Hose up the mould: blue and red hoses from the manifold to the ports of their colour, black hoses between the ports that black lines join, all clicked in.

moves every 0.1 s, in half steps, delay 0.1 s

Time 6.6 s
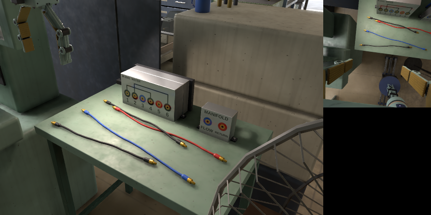C531 R410577463500600500582500443176e397453352

hold
B504500500
B513500500
B526500500
B539500501
B549500501
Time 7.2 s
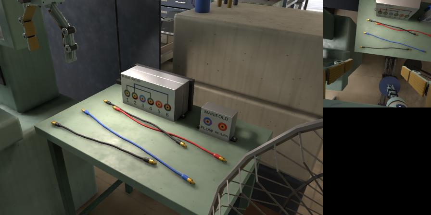C531 R413577468500600501582500443176e400453356

B556500501
B560500500
B561500501
B558500501
B552500501
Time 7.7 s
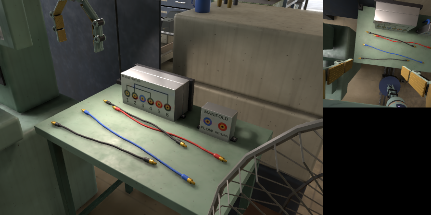C531 R432577496500600500582500443176e420453385

B544500500
B533500500
B521500500
hold
hold
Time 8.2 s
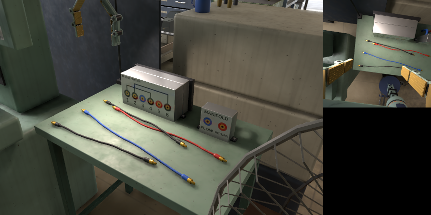C531 R440577509500600499582500443176e428454398

hold
hold
hold
hold
R496526516500484500460
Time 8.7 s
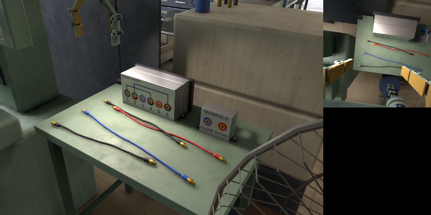C531 R440577508500600500582500443176e428453398

R489556532500468500460
R485582545500454500460
R483584548500446500460
R486582549502442500460
R486582549502440500460
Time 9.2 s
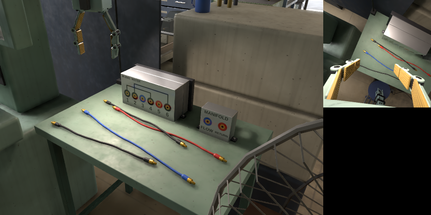C531 R437596519500600499598500481118e427465412

R489580544502440500460
R489578544504440501460
R491582544504440501460
R491580544504440501460
R492586541502440500473
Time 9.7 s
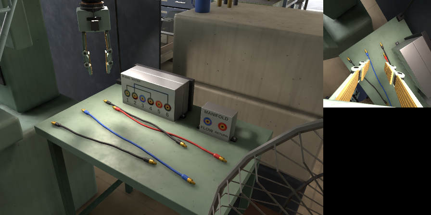C531 R434617530500600499593501536046e426479426

R494592541504442499500
R498600542504444501500
R505604542504450501500
R514600546504468501500
R520588546
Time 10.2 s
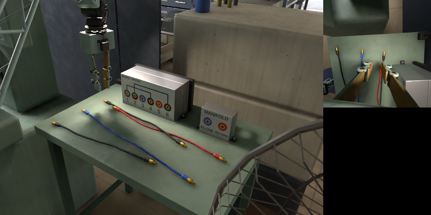C531 R434642541500600499568501573034e427499440

R523568540
R520548530
R512524515
hold
hold
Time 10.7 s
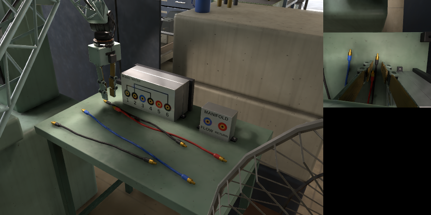C531 R438653548500600499568501573034e430509446

hold
R498522499500498500500
R497540497500496500500
R498548499
R500534498
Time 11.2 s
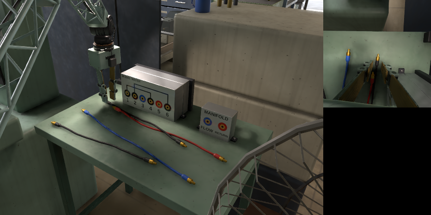C531 R437660547500600500567500575034e430512448

R500518500
hold
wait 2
R500500500500500500466
hold
hold
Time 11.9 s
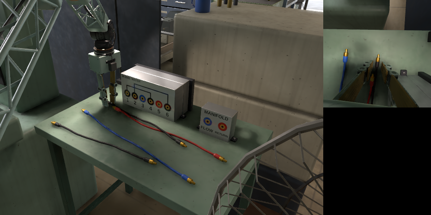C531 R437662547500600500567500575034e430513448

hold
hold
hold
hold
hold
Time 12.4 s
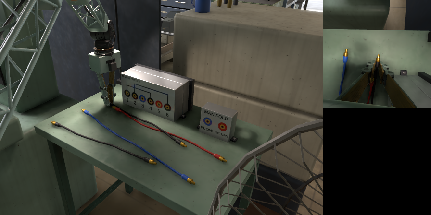C531 R437662547500600500567500575014e430513448

hold
hold
R494474491
R490448484
R488424478500512498500
R494424475498524500500
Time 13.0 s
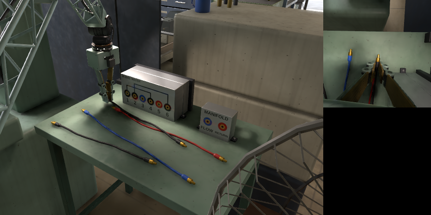C531 R436653544500600501569499572014e428505444

R502434475496538501500
R512446476498548500500
R519464479498554500500
R527470475496556501500
R530478474498554500500
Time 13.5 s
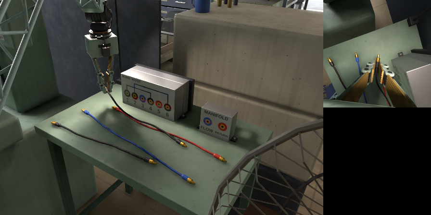C531 R439640538500600501593500537014e430494437

R535484475498554500500
R536490472498554500500
R537494474498554500500
R537498474498554500500
R539502476500554498500
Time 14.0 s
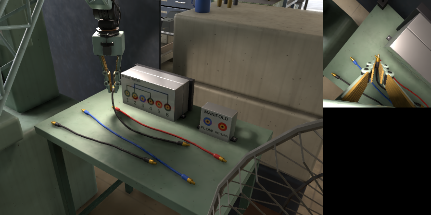C531 R447637532500600500600500493014e434489433

R542508477498552499500
R542514479498552499500
R542528487500546500500
R540538494500538500500
R530542503500522498500
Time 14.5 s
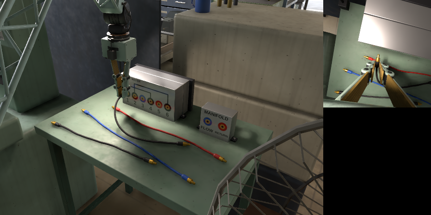C531 R459643527499600500585500447014e442490432

R517538510500508498500
R506520509
hold
R500498498
hold
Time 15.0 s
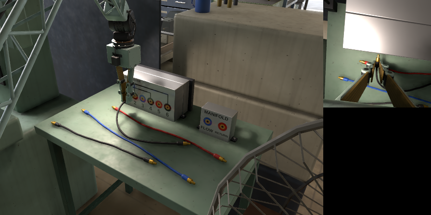C531 R461648528500600500583500444014e443493435

hold
hold
R506500507
R509500512
R510500514
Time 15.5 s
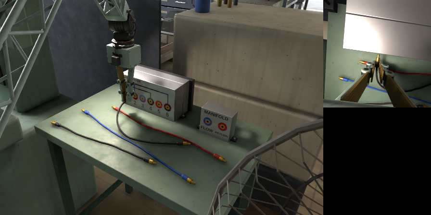C531 R462648529500600499583499444014e444494436

R509500512
R509498512502502500500
R507500513
R510500514
R513500517
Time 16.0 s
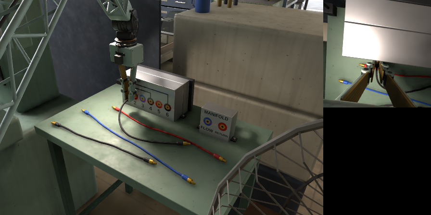C531 R464648532500600499582499443014e445497437

R516500523
R516500523
R517500527
R520500530
hold
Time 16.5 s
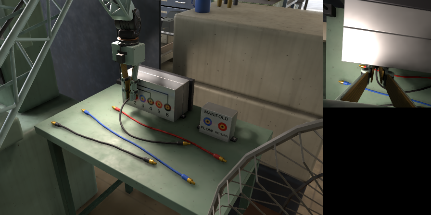C531 R465648534499600497582499443015e446500439

hold
hold
hold
R507498511
R502498501
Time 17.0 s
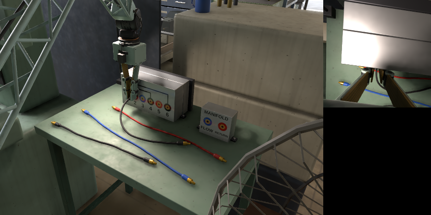C531 R466648534499600497582500443014e447501439

R500498498
R499498496
hold
hold
R501498496500500500520
hold
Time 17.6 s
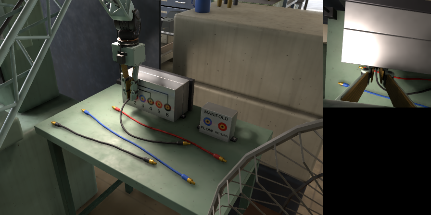C531 R466648534500600500582500443014e446498438

hold
R498498500
hold
hold
hold
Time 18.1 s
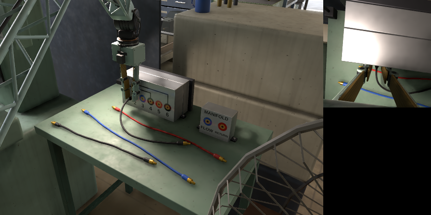C531 R466648534500600500582500443034e446498437

hold
R496474491
R495448479500502500500
R512432449500512500500
R537442427500524500500
R561466408498534500500
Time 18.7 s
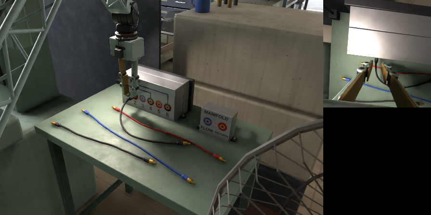C531 R467638527500600501579500439034e446485428

R577488404498540500500
R585510404496544501500
R589514403496546501500
R587512404496546501500
R587514404496546501500
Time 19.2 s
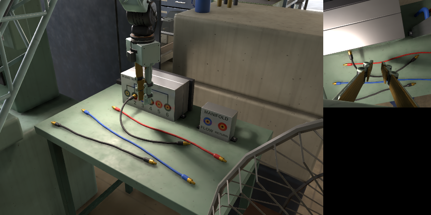C531 R487637502500600501550501414034e459475415

R587512405496548499500
R587514405496546499500
R585520406498544499500
R581528411498540499500
R565540430498534499500
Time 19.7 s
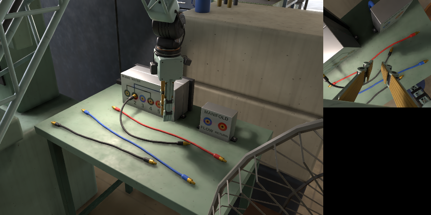C531 R510641477499600502511502401034e474470404

R545554451495528497500
R526558471495520497500
R512550489497512497500
R501528498
hold
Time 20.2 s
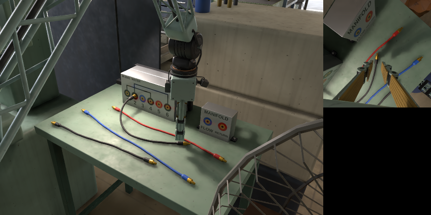C531 R518654468499600500491500400034e481476406

hold
R500500500500500500500
hold
hold
R500522500500498500500
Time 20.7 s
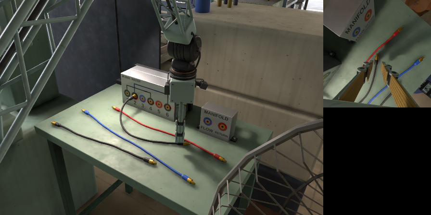C531 R518654468500600500491500400034e481476406

R498542499500496500500
R498548499
R500532500
R500516500
R500508500
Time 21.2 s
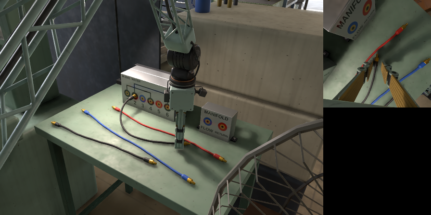C531 R518662467500600500493500400034e483481410

hold
hold
R500500500500500500466
hold
hold
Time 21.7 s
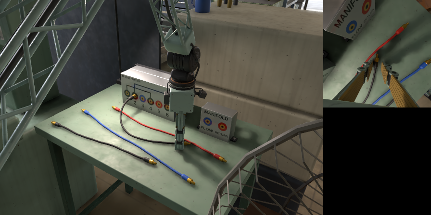C531 R518663467500600500493500400033e483481410

hold
hold
hold
hold
hold
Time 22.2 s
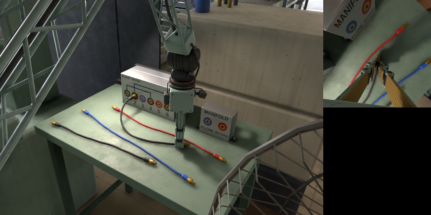C531 R518663467500600500493500400014e483481410

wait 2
R500470500500490500500
R498440500500480500500
R493412506500464500500
R488408518498452500500
R476418537498446500500
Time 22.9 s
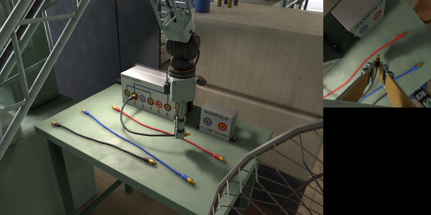C531 R517647469500600501517501401014e477472403

R465440556498444500500
R454468572498442500500
R448486579498442500500
R447500584500444500500
R450508585502446501500
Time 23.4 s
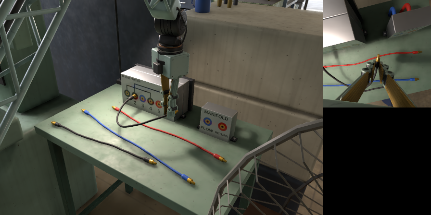C531 R505638487501600498564498423014e468473410

R460526578504452501500
R474542567504464501500
R491550544504480501500
R500542525
R504524509
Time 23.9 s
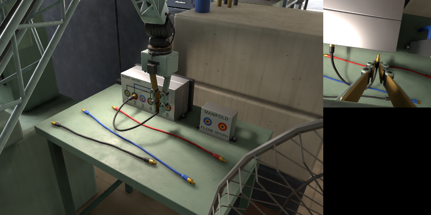C531 R499647502500600499582499443014e466484421

R502508501
hold
hold
hold
hold
R504500507
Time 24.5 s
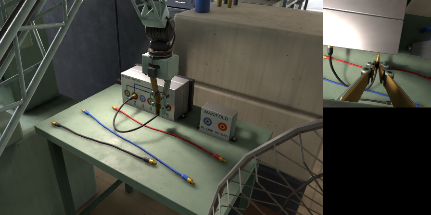C531 R499648502500600500582500443014e466484421

R509500512
R510500514
R510500514
R507500513
R507500513
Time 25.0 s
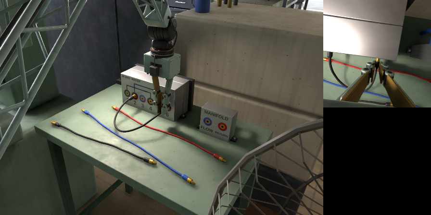C531 R501648505500600500582500443014e467487423

R510500514
R513500519
R514500521
R517500525
R520500528
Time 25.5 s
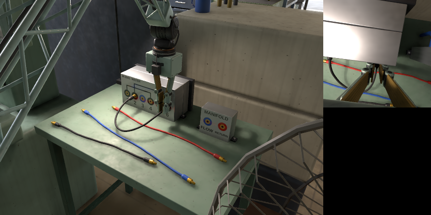C531 R503648507499600498582499443014e468489424

R520502528
R517500525
hold
R517500525
hold
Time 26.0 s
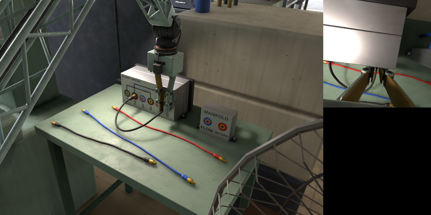C531 R503648508498600497582500443014e469491425

R516500523
R510500514
R503500503
R500500500
R499500496
hold
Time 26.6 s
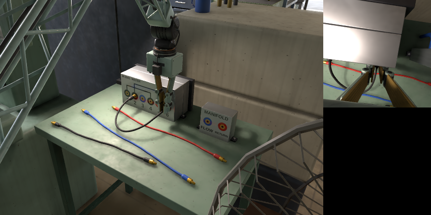C531 R503649507500600500582500443014e468488424

hold
R500498498500500500520
hold
hold
hold
hold
